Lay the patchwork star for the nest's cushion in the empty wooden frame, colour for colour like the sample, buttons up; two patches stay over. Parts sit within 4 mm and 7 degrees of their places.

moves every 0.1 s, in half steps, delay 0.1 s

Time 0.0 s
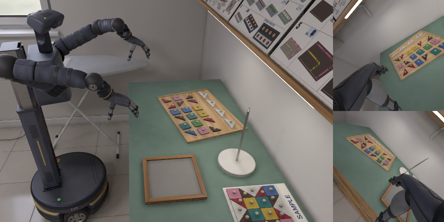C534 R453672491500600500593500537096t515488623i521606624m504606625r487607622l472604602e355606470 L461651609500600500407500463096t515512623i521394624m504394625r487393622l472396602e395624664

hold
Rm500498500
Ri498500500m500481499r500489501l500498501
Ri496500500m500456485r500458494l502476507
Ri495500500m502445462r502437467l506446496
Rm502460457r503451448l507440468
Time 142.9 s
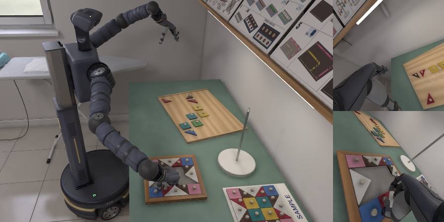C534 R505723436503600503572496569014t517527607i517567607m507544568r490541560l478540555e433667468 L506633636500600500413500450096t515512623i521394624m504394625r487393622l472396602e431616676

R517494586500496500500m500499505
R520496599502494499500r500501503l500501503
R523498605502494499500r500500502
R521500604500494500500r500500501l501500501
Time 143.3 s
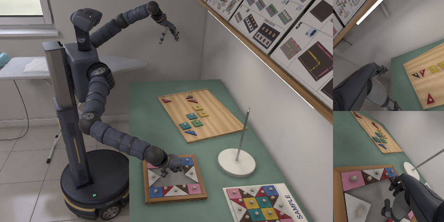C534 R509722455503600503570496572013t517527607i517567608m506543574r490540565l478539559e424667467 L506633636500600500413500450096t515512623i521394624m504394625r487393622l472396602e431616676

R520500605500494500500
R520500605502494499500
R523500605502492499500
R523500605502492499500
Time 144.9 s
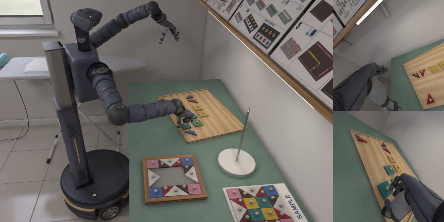C534 R527722545502600503555496584013t517527607i517567608m507543574r490540566l479539560e453658472 L506633636500600500413500450096t515512623i521394624m504394625r487393622l472396602e431616676

R520498605500494500500
R521500604500494500500
R521500604502494499500
R523498605502494499500e575494562
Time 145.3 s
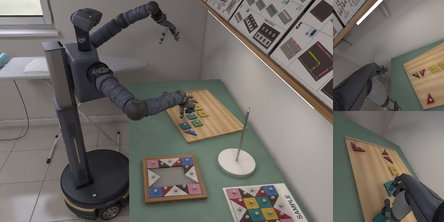C534 R532722568502600504551496586013t517527607i517567608m507543574r490540566l479539560e470658482 L506633636500600500413500450096t515512623i521394624m504394625r487393622l472396602e431616676

R521498604499494498500e575492568
R521498604499494498500e569494576
R521500604502494499500e563498578
R523500605502494499500
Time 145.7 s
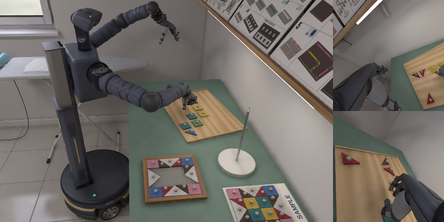C534 R536722590502600503546496589013t517527607i517567608m507543574r490540566l479539560e485657497 L506633636500600500413500450096t515512623i521394624m504394625r487393622l472396602e431616676

R521500604500494500500
R521500604500494500500
R521500604502494499500
R520502602500494497500e533502593
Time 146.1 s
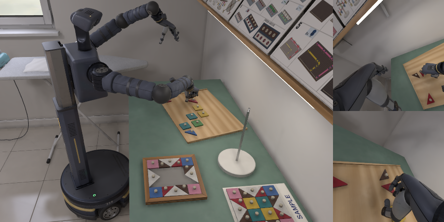C534 R541722613501600504542496591013t517527607i517567608m507543574r490540566l479539560e497657516 L506633636500600500413500450096t515512623i521394624m504394625r487393622l472396602e431616676

R518508591500494497500e525502587
R515514575502496499500
R511516549500496500500
R507510526
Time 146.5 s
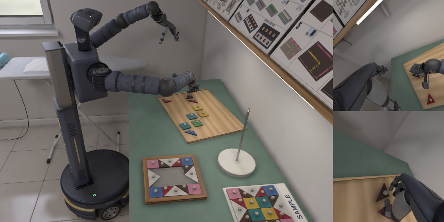C534 R544724631501600504539496592013t517527607i517567608m507543574r490540566l479539560e502659535 L506633636500600500413500450096t515512623i521394624m504394625r487393622l472396602e431616676

R504504510
R500500503502500499500
hold
hold
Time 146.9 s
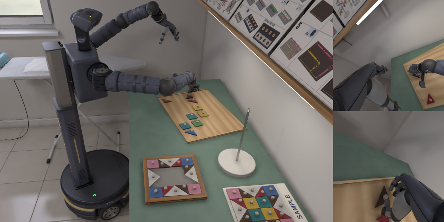C534 R545725633502600504538496593013t517527607i517567608m507543574r490540566l479539560e503660539 L506633636500600500413500450096t515512623i521394624m504394625r487393622l472396602e431616676

R502514499t500504500i500496500
R502526499t500505500i500495500
R500522500i501495500
R500510500i501495500
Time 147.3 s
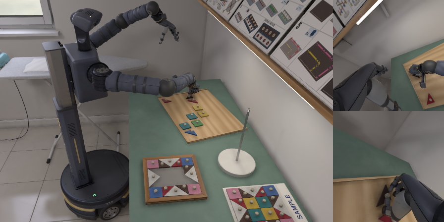C534 R545728633501600504538496592008t517531607i518563608m507543574r490540566l479539560e503661539 L506633636500600500413500450096t515512623i521394624m504394625r487393622l472396602e431616676

Rt500501500i500495500
Rt500502500i500495500
Rt500503500i500497500
Rt501500499i501499499
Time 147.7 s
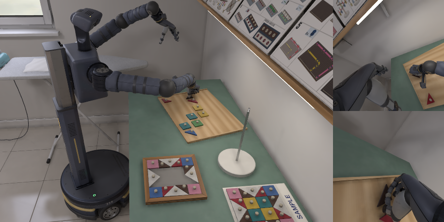C534 R545729633502600504538496592004t517532607i518558608m507543574r490540566l479539560e503662539 L506633636500600500413500450096t515512623i521394624m504394625r487393622l472396602e431616676

Rt501502497i501497497m500500498r500500498l500501498
Rt501505497i501495497m500500497r500500497l501500497
R498490501m500500497r500500497l501500497
R500478500t500505498i500494498m500500497r500500497l501500497
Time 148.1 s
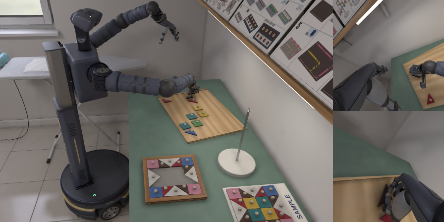C534 R545729633502600504538496593002t518533606i519558607m507543572r490540564l479539557e503662539 L506633636500600500413500450096t515512623i521394624m504394625r487393622l472396602e431616676

R499468496i501494498m500500497r500500497
R497464487t500505498i501493497m500500497r500500497l500500498
R491466465m500500497r500501497l500500498
R484474442500502500500e489478438
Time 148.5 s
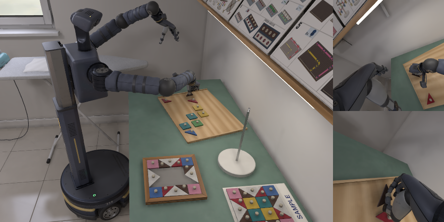C534 R545722631502600504538495592002t517534606i518558608m507543568r490540560l479539554e503660537 L506633636500600500413500450096t515512623i521394624m504394625r487393622l472396602e431616676

R479486418500504500500m500500497r500501497l500501498e480482419
R473494402500504500500e470490407
R472500395498504501500e461496401
R473500393500504503500m500501498r500501499l500501499e454500405
